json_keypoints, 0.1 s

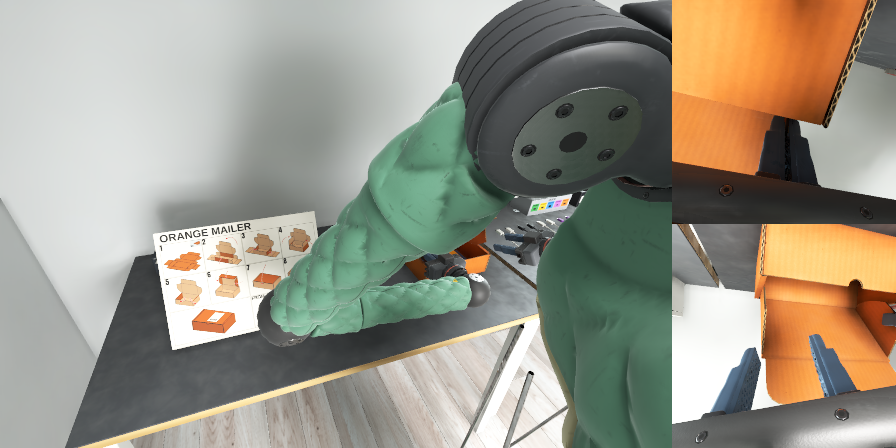R 637 -31 159, 74 56 -37, -67 69 -28, 48. L 629 196 105, 88 47 -8, -47 88 -3, 2. Base. Camera -222 378 700, 85 11 -51, 13 -99 1
{"right": {"points": [548.4, -98.4, 203.5, 659.8, -54.6, 168.3, 614.5, -7.4, 149.4]}, "left": {"points": [523.6, 139.6, 115.2, 624.0, 205.6, 105.0, 634.4, 186.2, 105.8]}, "base": [0.0, 0.0, 0.000]}

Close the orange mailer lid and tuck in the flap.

{"right": {"points": [549.1, -100.1, 231.5, 654.3, -50.9, 186.1, 603.8, -11.8, 162.5]}, "left": {"points": [523.4, 139.6, 115.5, 624.2, 204.4, 104.6, 633.7, 186.8, 105.4]}}
